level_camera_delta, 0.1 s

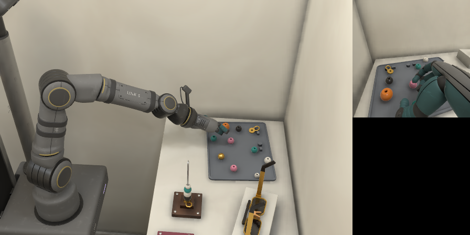R 132 957 1081, 42 72 55, 79 0 -61, 23, tips 14 14 91, 13 64 92, 6 36 62. Base. Camera 1824, 0 65 76, 100 0 0

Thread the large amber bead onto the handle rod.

R511502514501497499501t500500500i500500500m500501499 B500500500
